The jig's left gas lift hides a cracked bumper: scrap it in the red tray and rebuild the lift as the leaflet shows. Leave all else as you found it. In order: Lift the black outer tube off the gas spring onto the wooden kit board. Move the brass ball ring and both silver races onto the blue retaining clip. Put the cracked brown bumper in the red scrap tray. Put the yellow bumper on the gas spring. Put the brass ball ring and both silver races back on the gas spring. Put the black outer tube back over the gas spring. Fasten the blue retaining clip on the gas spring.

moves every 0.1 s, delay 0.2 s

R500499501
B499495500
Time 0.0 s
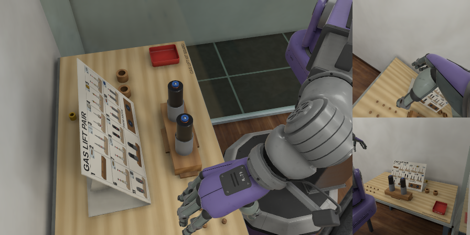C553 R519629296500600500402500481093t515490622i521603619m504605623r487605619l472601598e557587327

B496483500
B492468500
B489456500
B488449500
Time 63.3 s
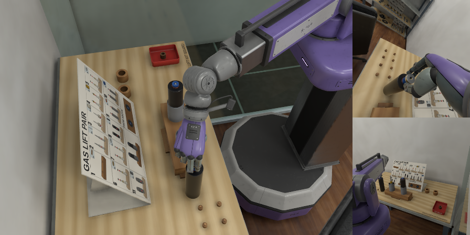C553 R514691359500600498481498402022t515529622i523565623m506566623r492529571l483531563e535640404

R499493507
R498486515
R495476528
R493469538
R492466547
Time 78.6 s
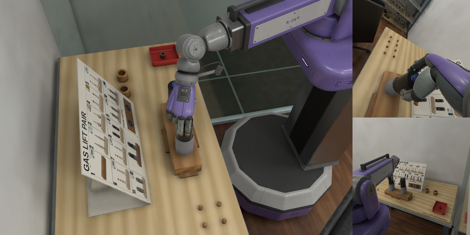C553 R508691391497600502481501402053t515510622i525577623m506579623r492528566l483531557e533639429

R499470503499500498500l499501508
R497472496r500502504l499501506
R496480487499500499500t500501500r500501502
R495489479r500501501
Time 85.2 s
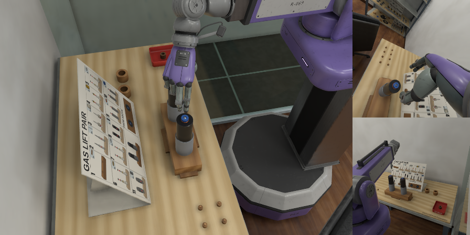C553 R507660392500600500481500402070t515505622i524591622m506590623r491530577l482531568e532614431

Rl500501502
hold
Rl500500501
hold
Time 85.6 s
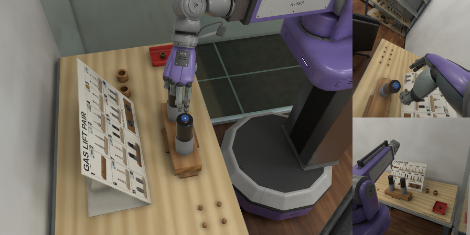C553 R508660392500600500481500402070t515505622i523590622m506590623r491531578l482532570e532614431

hold
hold
hold
hold
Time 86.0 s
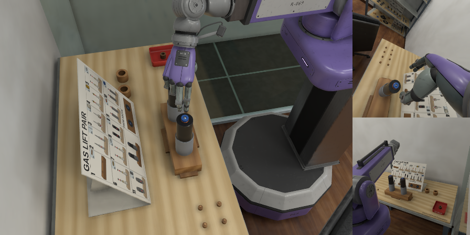C553 R508660392500600500481500402070t515505622i523590622m506590623r491532579l482532570e532614431

done
